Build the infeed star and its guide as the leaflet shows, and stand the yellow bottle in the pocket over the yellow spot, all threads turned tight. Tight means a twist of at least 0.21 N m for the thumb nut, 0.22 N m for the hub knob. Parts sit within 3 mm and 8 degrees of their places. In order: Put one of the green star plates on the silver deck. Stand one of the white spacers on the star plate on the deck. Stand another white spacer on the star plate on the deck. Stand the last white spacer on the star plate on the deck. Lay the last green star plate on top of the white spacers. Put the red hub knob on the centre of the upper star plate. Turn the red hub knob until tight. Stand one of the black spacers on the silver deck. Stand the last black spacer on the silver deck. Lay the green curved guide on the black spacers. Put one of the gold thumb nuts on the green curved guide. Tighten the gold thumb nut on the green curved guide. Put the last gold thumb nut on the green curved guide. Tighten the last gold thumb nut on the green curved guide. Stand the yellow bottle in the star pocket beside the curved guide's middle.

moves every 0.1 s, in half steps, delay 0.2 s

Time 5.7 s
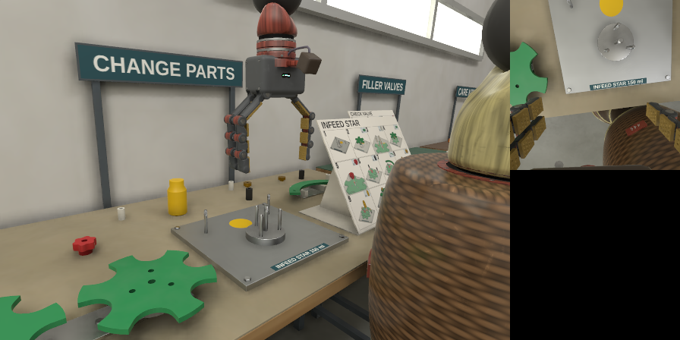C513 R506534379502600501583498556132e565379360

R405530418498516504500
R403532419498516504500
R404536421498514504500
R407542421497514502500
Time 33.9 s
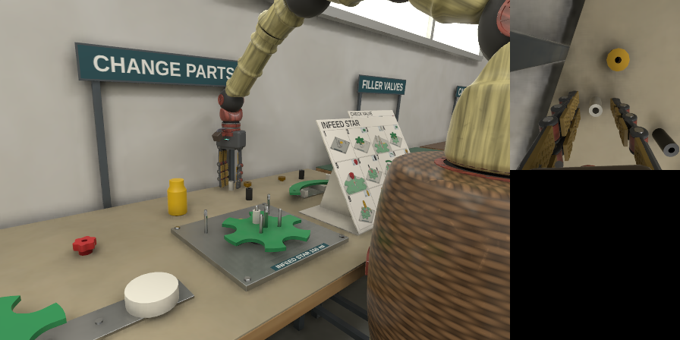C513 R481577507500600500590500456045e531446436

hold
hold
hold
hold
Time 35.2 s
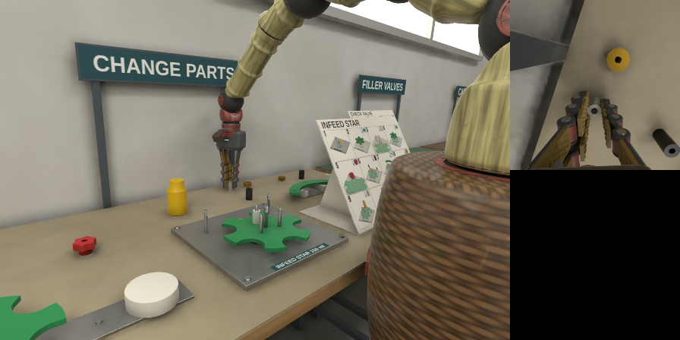C513 R481577507500600500590500456015e531446436

hold
R501492497
R501468494
R503442486
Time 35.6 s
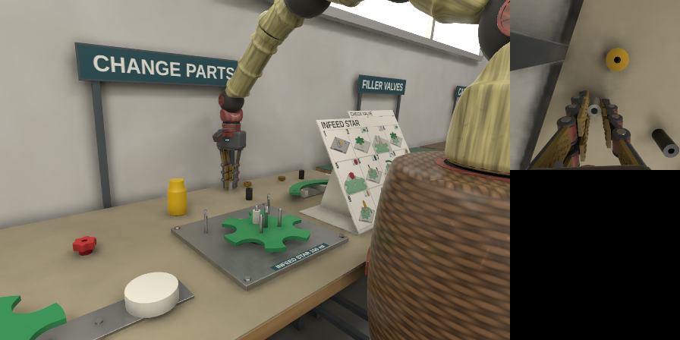C513 R481577507500600500590500456015e531446436

R510420459500498500500
R516416431
R521424407500498500500
R524444391499498498500
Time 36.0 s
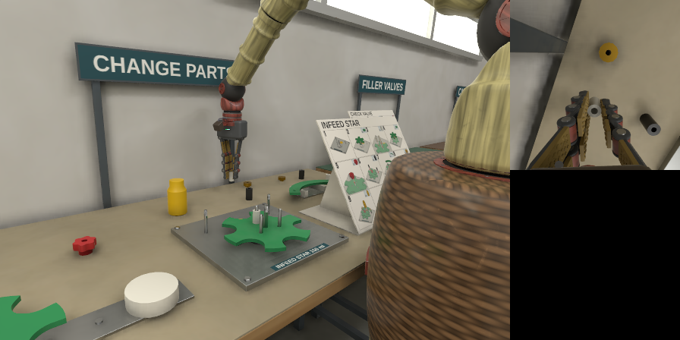C513 R482568504499600500590501456015e533437433

R527464380499496498500
R526474378
R528478377497496499500
R528478377
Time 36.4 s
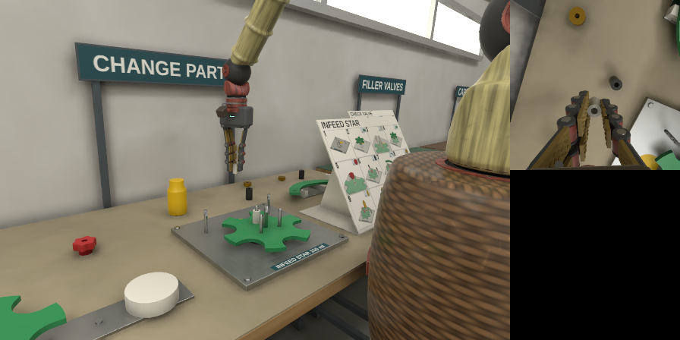C513 R487556480499600501591501458015e537417420

R529480376497496499500
R528480374
R528480374499496498500
R528480377
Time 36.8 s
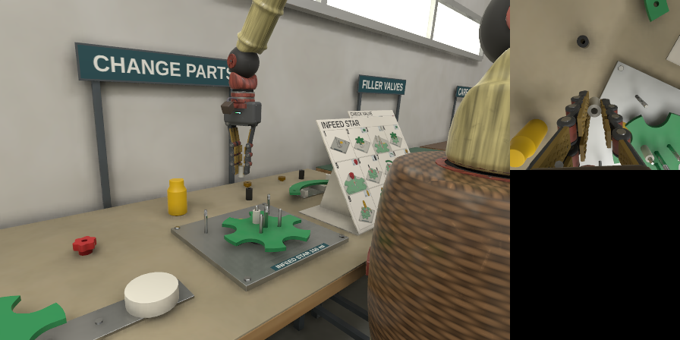C513 R493552455499600501592501461015e541405406

R528480377497496499500
R528482377
R528486377498498501500
R529494379498498501500
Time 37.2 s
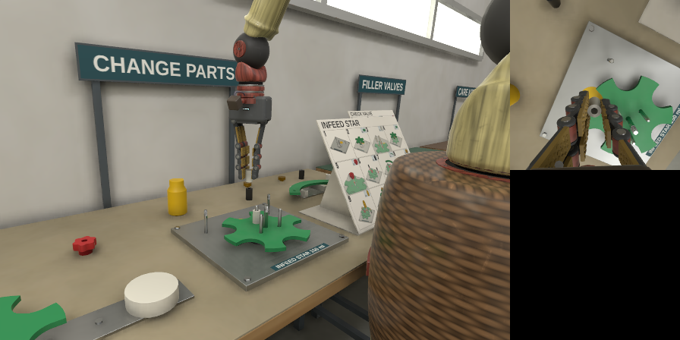C513 R498548430500600501593501463015e545395392

R525510393498496501500
R523528411
R513540445497498499500
R508542474
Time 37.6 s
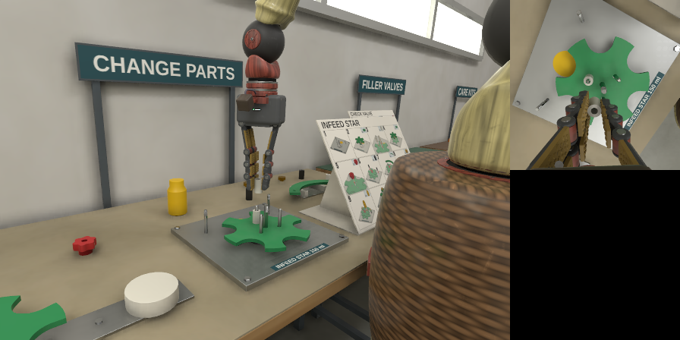C513 R503549407499600501594501465015e549389379

R502528496
R503510501
hold
hold
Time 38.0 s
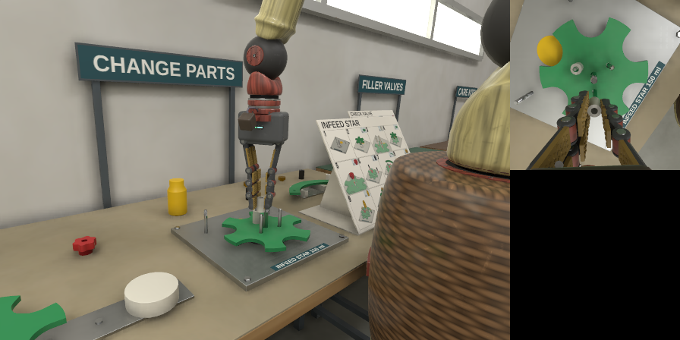C513 R504557402499600500594501465015e545393378

hold
hold
R499498503
R500498504
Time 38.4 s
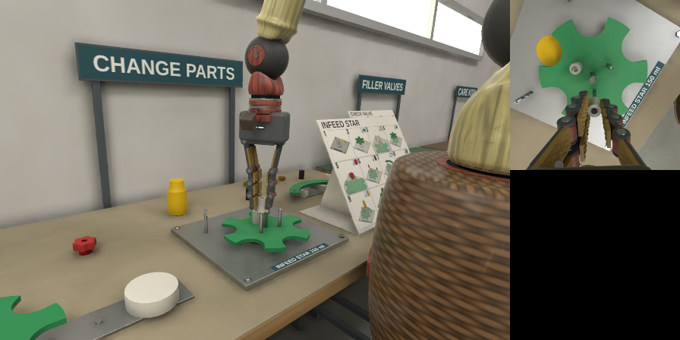C513 R504556401499600500594501465015e545393378

hold
hold
hold
R503500501
